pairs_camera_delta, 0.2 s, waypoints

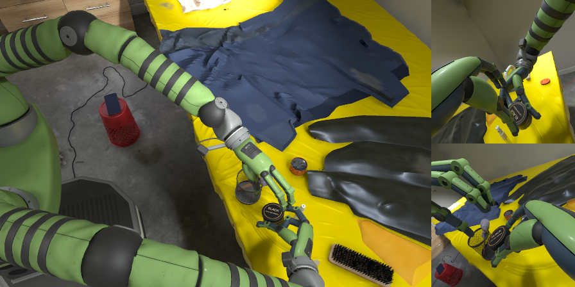R 142 194 787, -51 -23 83, 77 -55 33, 32, tips 13 11 147, 14 79 144, 7 37 67. L 132 134 742, 38 82 43, -56 -17 81, 84, tips 15 9 143, 23 -90 144, 7 -91 144. Camera 889, -1 -56 -83

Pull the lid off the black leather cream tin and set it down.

R: position x=+0 y=+0 z=+0 grip=-15 thumb thumb_x=+1 thumb_y=+32 thumb_z=-1 index index_x=+4 index_y=-42 index_z=-14 middle middle_x=+0 middle_y=-1 middle_z=+0 | L: position x=+3 y=+10 z=+10 rotation rx=-0.7 ry=+0.1 rz=+0.3 thumb thumb_x=+0 thumb_y=+0 thumb_z=+0 index index_x=+0 index_y=+0 index_z=+0 middle middle_x=+0 middle_y=+1 middle_z=+0
